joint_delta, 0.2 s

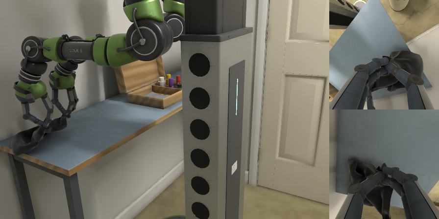R joints -53 9 78 -23 -53 -142, 413 161 84, 1 1 -100, -92 -40 -1, 0, tips 0 -8 146, 12 5 147, -12 2 146. L joints 17 -21 113 -12 -65 -144, 348 294 100, -6 -22 -97, 66 73 -20, 0, tips 0 12 145, 12 1 146, -12 1 146. Torso joints 780. Base. Camera -485 835 443, 53 -78 -33, -83 -55 -4

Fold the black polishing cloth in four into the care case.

R495452608475431534501t500523487i500482491m500483491 L455476558483488496500t500480490i500515492m500515492 B500500500
